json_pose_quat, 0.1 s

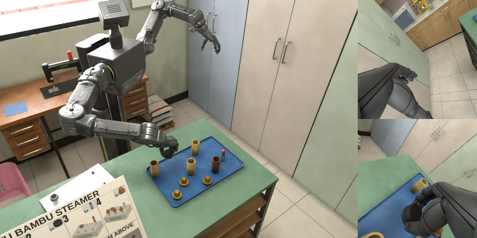R 507 -309 122, 1 0 -100, 35 94 1, 32, tips 13 14 104, 19 58 105, 4 59 105, -8 34 51, -18 33 46. L 413 390 295, 0 0 -100, -100 0 0, 81, tips 13 10 103, 18 -89 104, 3 -90 105, -11 -90 102, -24 -88 86. Base. Camera 915 -991 929, -36 70 -62, 89 45 -2
{"right": {"position": [0.507, -0.309, 0.122], "rotation": [0.004, 0.178, 0.984, 0.002], "gripper": 0.032, "thumb": [0.013, 0.014, 0.104], "index": [0.019, 0.058, 0.105], "middle": [0.004, 0.059, 0.105], "ring": [-0.008, 0.034, 0.051], "little": [-0.018, 0.033, 0.046]}, "left": {"position": [0.413, 0.390, 0.295], "rotation": [0.001, 0.707, -0.707, 0.000], "gripper": 0.081, "thumb": [0.013, 0.010, 0.103], "index": [0.018, -0.089, 0.104], "middle": [0.003, -0.090, 0.105], "ring": [-0.011, -0.090, 0.102], "little": [-0.024, -0.088, 0.086]}, "base": [0.000, 0.000, 0.000]}

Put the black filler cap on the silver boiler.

{"right": {"position": [0.468, -0.368, 0.129], "rotation": [0.000, 0.258, 0.966, 0.003], "gripper": 0.017, "thumb": [0.016, 0.049, 0.092], "index": [0.018, 0.040, 0.099], "middle": [0.004, 0.041, 0.098], "ring": [-0.008, 0.034, 0.050], "little": [-0.018, 0.033, 0.045]}, "left": {"position": [0.413, 0.389, 0.295], "rotation": [0.002, 0.707, -0.707, 0.000]}}
